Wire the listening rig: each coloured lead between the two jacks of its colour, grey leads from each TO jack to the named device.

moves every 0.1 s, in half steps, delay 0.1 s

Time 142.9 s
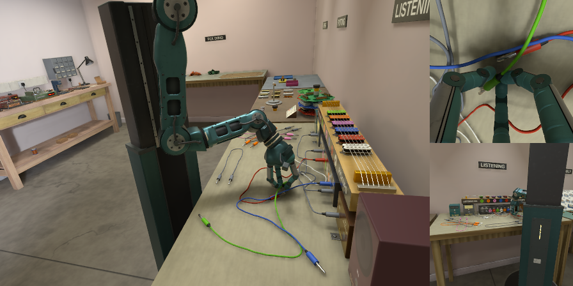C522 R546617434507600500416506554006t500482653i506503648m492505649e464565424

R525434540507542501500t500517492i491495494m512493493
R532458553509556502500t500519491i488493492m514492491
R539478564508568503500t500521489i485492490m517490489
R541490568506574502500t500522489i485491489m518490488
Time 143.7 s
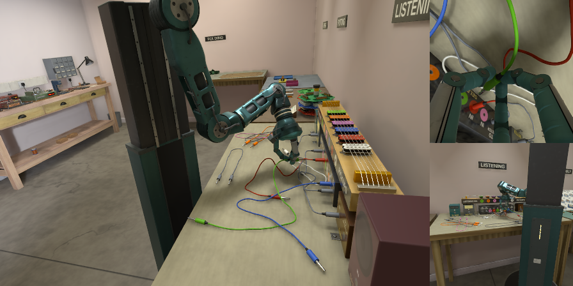C522 R562608458512599503488499599006t500482653i506503648m492505649e497562440

R556534523503536500500
R536524506499522504500
R515512497499512504500
Rt500517492i491495494m511493493
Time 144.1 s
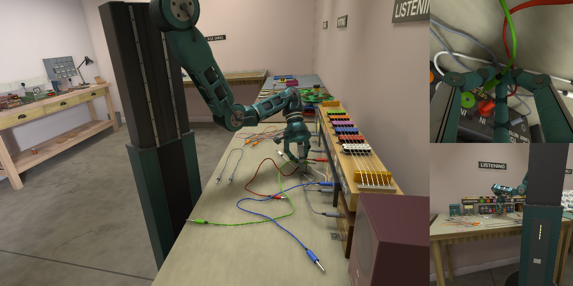C522 R570614461510599501507499600006t500482653i506503648m492505649e508557446

R498500499t500516492
hold
R502500501498500499500
R507504498496502492500
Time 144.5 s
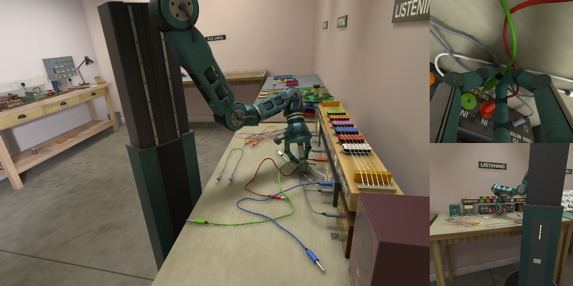C522 R570614461511599501507499600007t500482653i506503648m492505649e508557446

R512508497494506485500
R519510495492510478500
R525510494490512477500
R529508492492508484500
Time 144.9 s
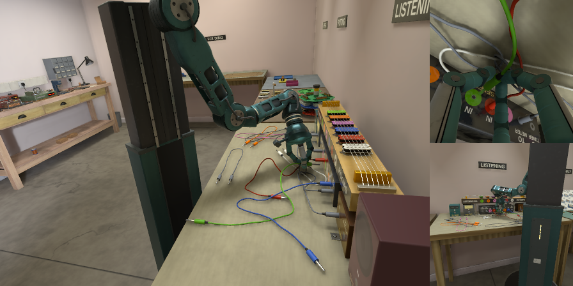C522 R574615460524597494514503599007t500482653i506503648m492505649e507558446

R531502493
R530498491
R525498491500500503500
R515498494
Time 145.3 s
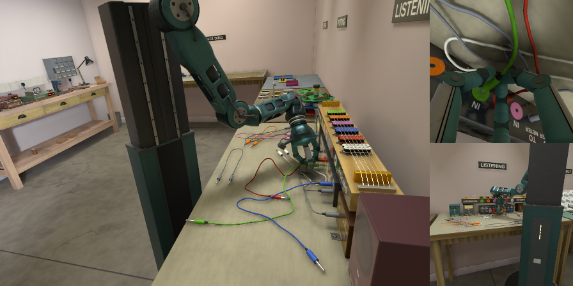C522 R580616458526596492515504599007t500482653i506504648m492505649e511556447

R507498498t500517491i489494493m512493492
Rt500519491i487493492m515492491
Rt500521489i485491490m517490489
Rt500522489i484491489m517490488
